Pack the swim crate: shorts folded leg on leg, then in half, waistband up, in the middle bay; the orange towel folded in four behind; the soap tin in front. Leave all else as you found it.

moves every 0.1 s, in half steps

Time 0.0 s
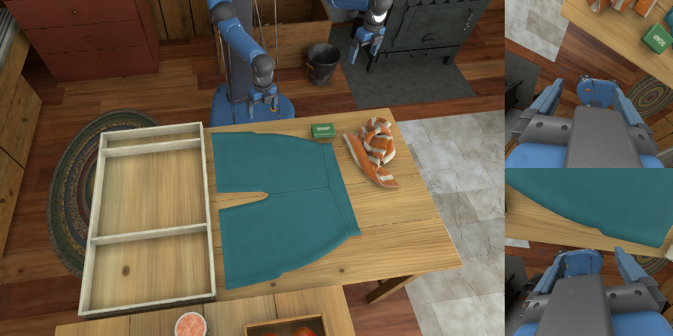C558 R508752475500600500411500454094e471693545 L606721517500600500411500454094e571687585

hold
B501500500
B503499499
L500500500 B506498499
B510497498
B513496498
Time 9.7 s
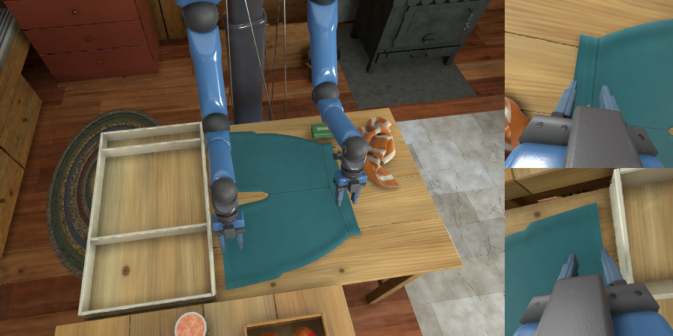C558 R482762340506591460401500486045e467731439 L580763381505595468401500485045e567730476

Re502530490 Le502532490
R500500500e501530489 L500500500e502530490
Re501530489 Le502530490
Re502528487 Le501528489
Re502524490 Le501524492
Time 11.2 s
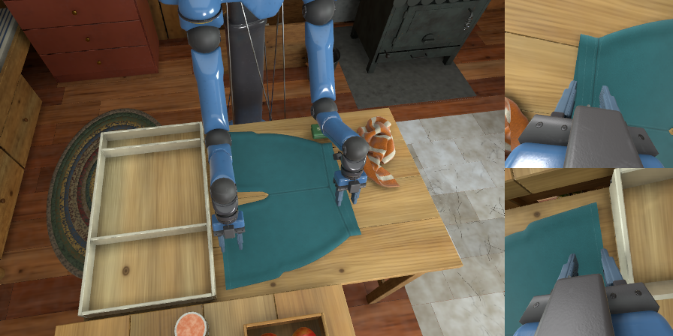C558 R482762340506591460401500486045e468745434 L581763381505595468401500485045e568744470

hold
R503504476 L503502476
R508506451 L506504452
R508508442 L508506445
R507508447 L509508450
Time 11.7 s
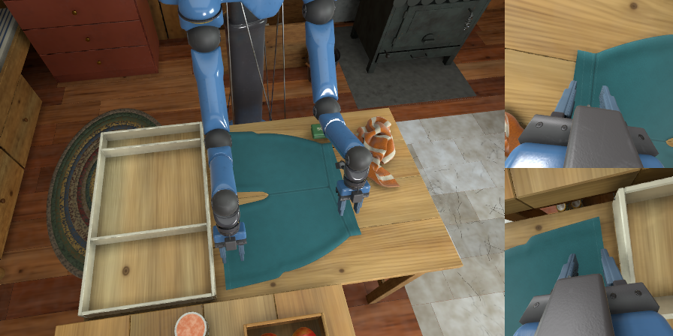C558 R484764330506592460401500486045e469739428 L582765371505595469401500485045e569738465

R506506452 L507506457
R507506459 L504504462
R507506465 L504504468
R505508469 L505506472
R503508473 L505508475
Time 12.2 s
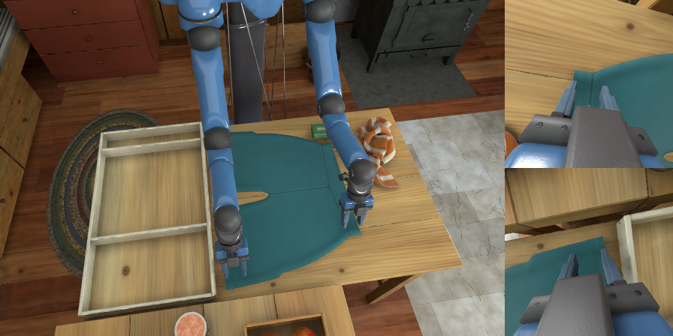C558 R486766319506592460401500486045e470728421 L584767361505595469401500485045e570727458

R503508476 L503508479
R503510479 L501508483
R501510483 L501508486
R502510487 L502510490
R502508490 L502510493
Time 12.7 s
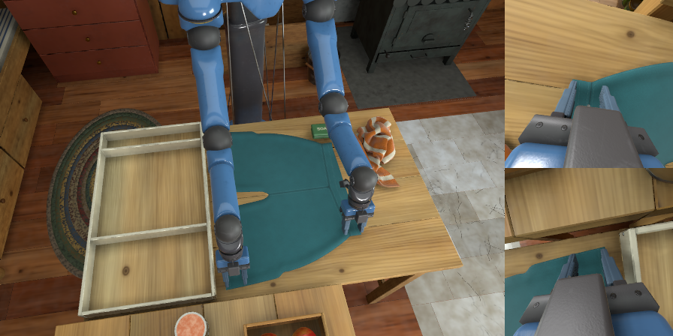C558 R486769314506591460401500486045e471721417 L584769357505595468401500485045e570721455

R502506496
hold
hold
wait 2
L500500500
R498502501 L500502500
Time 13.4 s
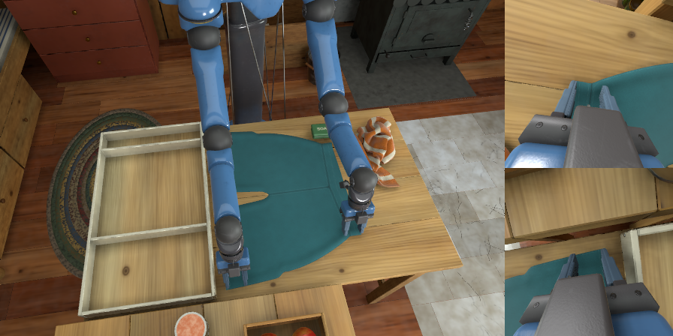C558 R486770314506591460401500486045e471720416 L584770357505595468401500485045e570721454

R498506501 L500506500
R500508500 L498508501
R500510500 L498510501
R500508500 L498510501
R500510500 L498510501
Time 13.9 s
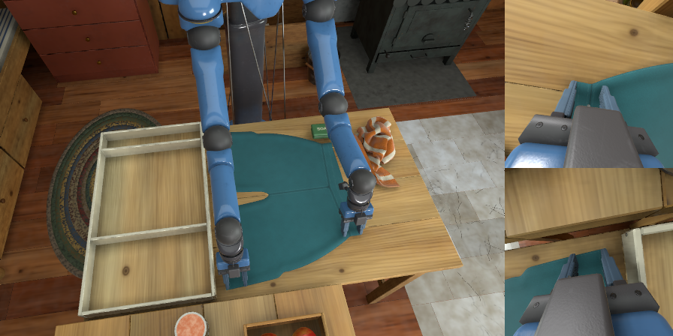C558 R486773314506591460401500486045e471720416 L584773357505595468401500485045e570721454

R500510503 L498510501
R500508503 L498510501
R500506500 L498506501
R500504500
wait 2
R500504500500500500490 L500502500500500500490
